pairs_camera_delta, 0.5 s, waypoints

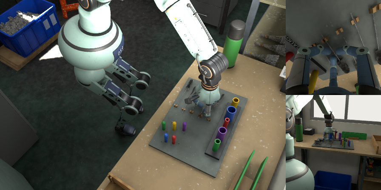R 252 53 1040, 8 59 80, 2 -80 60, 15, tips 0 -15 132, 13 7 132, -13 8 133. Base. Camera 905, -8 -59 -80

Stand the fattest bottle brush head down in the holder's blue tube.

position x=+1 y=+2 z=+2 rotation rx=+0.0 ry=+0.0 rz=+0.0 grip=-9 thumb thumb_x=+0 thumb_y=+5 thumb_z=+0 index index_x=-4 index_y=-2 index_z=+0 middle middle_x=+4 middle_y=-2 middle_z=+0 | base forward=+0 left=+0 turn_left=+0.0
